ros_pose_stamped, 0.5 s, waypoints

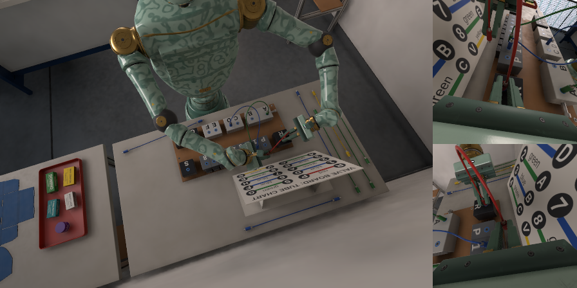R 550 167 918, 0 79 -61, 100 -1 -1, 12. L 492 283 889, 0 -82 -57, -100 0 1, 12. Base. Camera 745 -56 1801, -33 3 -94, 29 96 -7
right_pose: {position: {x: 0.5501, y: 0.1674, z: 0.9183}, orientation: {x: -0.638, y: -0.629, z: -0.311, w: 0.315}}
right_gripper: {position: 0.0116}
left_pose: {position: {x: 0.4922, y: 0.2832, z: 0.8886}, orientation: {x: 0.627, y: -0.624, z: 0.327, w: 0.331}}
left_gripper: {position: 0.0116}
base: {forward: 0.0000, left: 0.0000, turn_left: 0.000}

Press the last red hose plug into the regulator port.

right_pose: {position: {x: 0.5513, y: 0.1682, z: 0.9175}, orientation: {x: -0.639, y: -0.629, z: -0.310, w: 0.316}}
right_gripper: {position: 0.0000}
left_pose: {position: {x: 0.4927, y: 0.2831, z: 0.8856}, orientation: {x: 0.629, y: -0.626, z: 0.323, w: 0.327}}
left_gripper: {position: 0.0000}
base: {forward: 0.0000, left: 0.0001, turn_left: 0.000}
